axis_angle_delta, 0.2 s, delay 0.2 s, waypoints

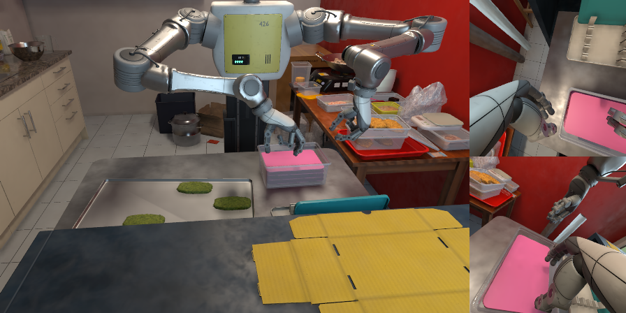R 491 64 119, 0 1 -100, 22 98 1, 72, tips 11 7 134, 26 95 135, 7 95 135, -11 43 71. L 463 245 163, -47 -55 -69, -39 -58 72, 16, tips 16 -35 135, 26 -67 135, 7 -67 136, -11 -44 71. Base. Camera 1420 -132 614, -87 4 -48, 5 100 -1

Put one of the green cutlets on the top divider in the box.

right position: 3.0 -3.7 -1.0; rotation: 0.01 -0.02 -1.00 18.5; gripper: 7.6; thumb: -0.1 -0.3 0.0; index: 0.0 0.2 0.0; middle: 0.0 0.2 0.0; ring: 0.0 0.1 0.0
left position: 0.0 0.0 -0.1; rotation: 0.98 0.21 -0.02 0.1; gripper: 1.7; thumb: 0.0 0.0 0.0; index: 0.0 0.0 0.0; middle: 0.1 0.0 0.0; ring: 0.0 0.0 0.0
base: 0.0 0.0 0.0
